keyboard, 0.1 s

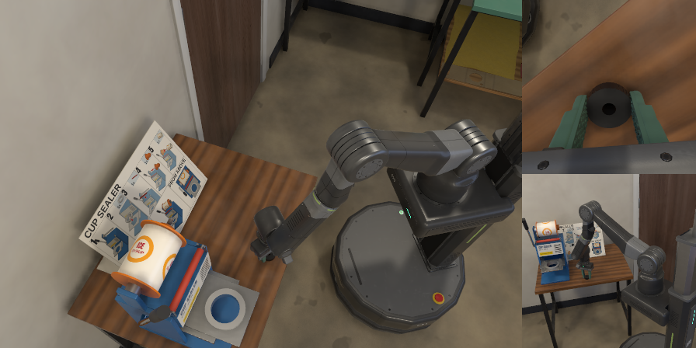R 35 1278 514, 0 100 0, -79 0 -61, 40. Base. Camera 1296, 1 84 54, 100 -1 0

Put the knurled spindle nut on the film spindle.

> r8 x40
